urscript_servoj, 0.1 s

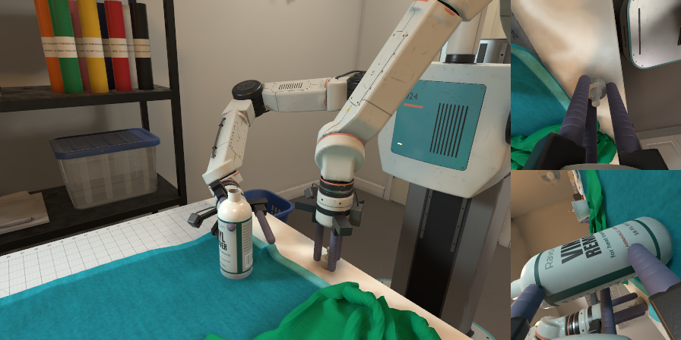R joints 83 60 73 107 24 -26 -57, 628 -74 81, 35 92 -17, 41 -32 -85, 88. L joints 145 -13 29 116 -4 -33 138, 462 -3 17, 0 0 -100, -100 5 0, 31. Torso joints 592. Camera 930 368 427, -56 -75 -34, -81 59 1
servoj([1.4446, 1.0515, 1.2674, 1.8605, 0.4145, -0.4511, -0.9949]) # right
rq_move(60) # right
servoj([2.5383, -0.2323, 0.5064, 2.0161, -0.0726, -0.5814, 2.4049]) # left
rq_move(186) # left
set_torso([0.592])

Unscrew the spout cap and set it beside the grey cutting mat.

servoj([1.4453, 1.0525, 1.2668, 1.8609, 0.4149, -0.4519, -0.9939]) # right
rq_move(2) # right
servoj([2.5385, -0.2316, 0.5061, 2.0159, -0.0724, -0.5825, 2.4047]) # left
rq_move(124) # left
